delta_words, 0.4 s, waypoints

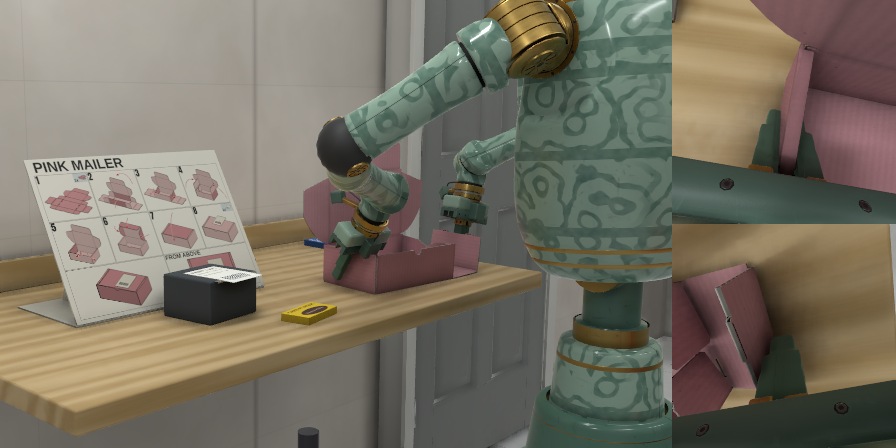R 276 352 1909, -17 97 -17, 72 24 65, 0. L 16 358 1707, -37 83 40, 75 2 66, 9. Base. Camera 386, 0 15 99, 100 -1 0

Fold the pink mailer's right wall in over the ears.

R left 5 down 21 near 2 tipaway 8 tipright 8 open 1 L left 3 down 8 tipaway 1 tipleft 2 close 9 B500500500
